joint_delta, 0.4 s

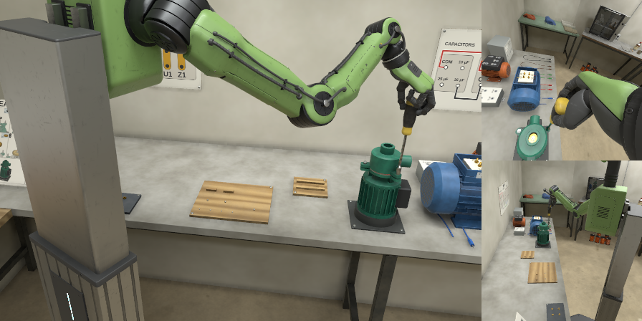R joints 42 34 78 -98 73, 604 -496 384, 27 9 -96, 8 -99 -7, 27, tips 15 26 124, 24 66 125, 6 68 125, -10 43 56. Torso joints 923. Base. Camera -530 -760 767, 72 52 -46, 60 -80 2

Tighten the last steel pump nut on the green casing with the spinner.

R394521613569743485t503521494i499491498m500492498r500500500 B500500500
